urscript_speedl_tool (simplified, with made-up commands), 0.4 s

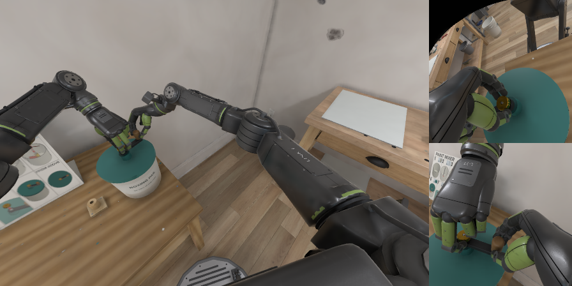R -293 388 427, -36 84 -40, -87 -14 48, 14, tips 15 32 124, 25 62 125, 6 61 125, -10 43 56, -22 41 51. L -334 392 361, 0 100 0, -89 0 45, 24, tips 15 -28 124, 24 -66 126, 6 -67 125, -9 -41 57, -22 -41 52. Base. Camera 621, 0 72 70, 100 0 0

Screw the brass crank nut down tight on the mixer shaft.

right: speedl(in_tool([0.001, 0.001, 0.001, 0.00, 0.00, 0.00]), a=5)
right: rq_move(255)
right: set_thumb([0.000, 0.000, 0.000])
right: set_index([0.000, 0.000, 0.000])
right: set_middle([0.000, 0.000, 0.000])
right: set_ring([0.000, 0.000, 0.000])
right: set_little([0.000, 0.000, 0.000])
left: speedl(in_tool([0.005, -0.002, -0.003, 0.00, -0.01, -2.09]), a=5)
left: rq_move(159)
left: set_thumb([0.000, 0.011, 0.000])
left: set_index([0.001, -0.010, 0.000])
left: set_middle([0.000, -0.011, 0.000])
left: set_ring([-0.003, 0.002, 0.011])
left: set_little([0.001, 0.004, 0.015])
set_base([0.000, 0.000, 0.000])
